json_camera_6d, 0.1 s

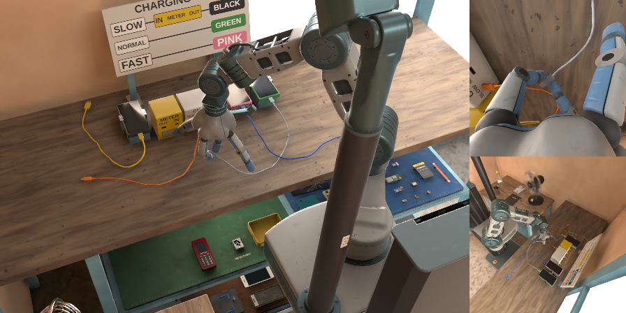R -59 -14 1464, -7 65 76, -49 64 -59, 12, tips 0 -14 157, 116 0 145, 0 16 157, -114 0 146. Base. Camera 1123, 0 -68 -74
{"arm": {"position": [-0.059, -0.014, 1.464], "rotation": [0.870, 0.410, -0.273, -0.488, 0.644, -0.589], "gripper": 0.012, "thumb": [0.000, -0.014, 0.157], "index": [0.116, 0.000, 0.145], "middle": [0.000, 0.016, 0.157], "ring": [-0.114, 0.000, 0.146]}, "base": [0.000, 0.000, 0.000]}

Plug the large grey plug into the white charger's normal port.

{"arm": {"position": [-0.043, -0.056, 1.472], "rotation": [0.861, 0.470, -0.193, -0.484, 0.642, -0.594], "gripper": 0.000, "thumb": [0.000, -0.012, 0.156], "index": [0.112, 0.000, 0.148], "middle": [0.000, 0.012, 0.155], "ring": [-0.112, 0.000, 0.148]}, "base": [0.000, 0.000, 0.000]}
